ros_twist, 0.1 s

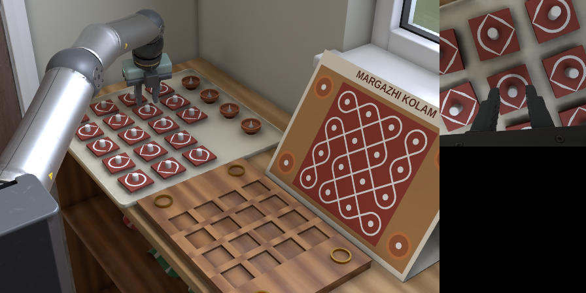R 570 -554 51, 23 -6 -97, -24 -97 0, 31. Camera -678 102 851, 68 -48 -56, -58 -82 0

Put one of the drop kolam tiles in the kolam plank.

twist: {linear: {x: -0.005, y: -0.004, z: -0.055}, angular: {x: 0.00, y: 0.00, z: 0.00}}
gripper: {position: 0.031}
